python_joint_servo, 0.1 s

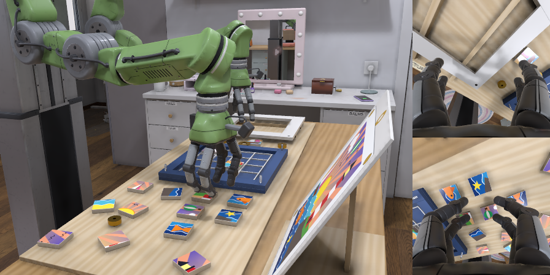R joints 10 10 59 30 138 122 -125, 580 -288 81, 0 0 -100, -30 -95 0, 44, tips 18 -30 146, 18 30 147, -18 30 146, -18 -30 147. L joints 12 -22 67 65 125 142 -118, 453 277 85, 0 0 -100, 64 -77 0, 126, tips 18 74 147, 18 -74 147, -18 -74 147, -18 74 147. Torso joints 790. Base. Camera 847 -983 400, -36 89 -29, 93 37 -3
right.servo_j([0.182, 0.174, 1.023, 0.525, 2.409, 2.134, -2.180])
right.gripper.move(0.044)
right.move_thumb(0.018, -0.030, 0.146)
right.move_index(0.018, 0.030, 0.147)
right.move_middle(-0.018, 0.030, 0.146)
right.move_ring(-0.018, -0.030, 0.147)
left.servo_j([0.213, -0.386, 1.166, 1.142, 2.175, 2.483, -2.062])
left.gripper.move(0.126)
left.move_thumb(0.018, 0.074, 0.147)
left.move_index(0.018, -0.074, 0.147)
left.move_middle(-0.018, -0.074, 0.147)
left.move_ring(-0.018, 0.074, 0.147)
torso.move(0.790)
base.move(0.000, 0.000, 0.000)

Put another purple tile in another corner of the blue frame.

right.servo_j([0.299, 0.316, 0.909, 0.464, 2.436, 2.078, -2.190])
right.move_index(0.018, 0.030, 0.146)
right.move_middle(-0.018, 0.029, 0.147)
left.servo_j([0.212, -0.386, 1.166, 1.141, 2.174, 2.483, -2.062])
